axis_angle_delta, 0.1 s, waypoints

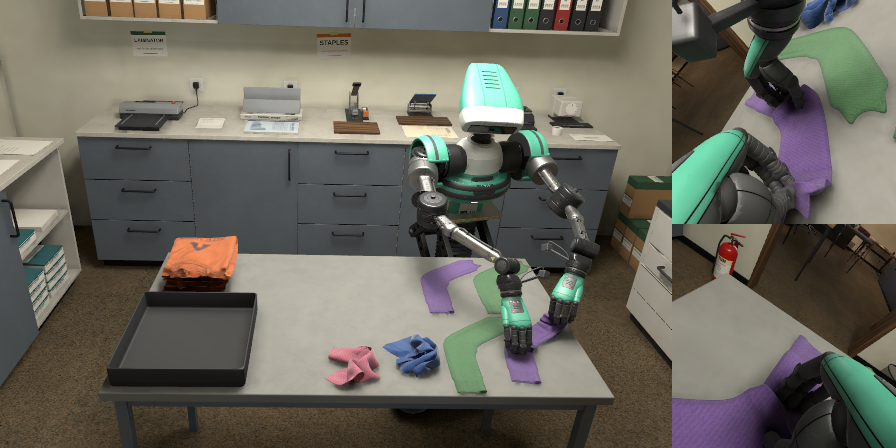R 753 -189 16, 3 10 -99, 97 -23 1, 34, tips 16 25 123, 21 72 125, 4 74 125, -13 72 122, -28 74 109. L 692 -41 43, 1 -1 -100, -62 78 -1, 0, tips 17 -46 121, 19 -60 126, 4 -56 125, -13 -52 122, -28 -54 110. Base. Camera 1869 -1062 1012, -86 25 -44, 26 96 3

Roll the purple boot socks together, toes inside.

right position: -0.2 0.0 -0.2; rotation: -0.27 0.35 0.90 0.6; gripper: 0.0; thumb: 0.2 2.8 -0.9; index: -0.1 -1.5 -0.4; middle: 0.0 -0.9 -0.2; ring: 0.0 -0.3 0.0; little: 0.0 -0.3 0.0
left position: 0.0 0.0 0.0; rotation: -0.15 0.38 0.91 0.9; thumb: 0.2 -2.0 -1.0; index: 0.1 1.9 -0.7; middle: 0.1 0.7 -0.3; ring: 0.0 -0.1 0.0; little: 0.0 -0.1 0.0
base: 0.0 0.0 0.0
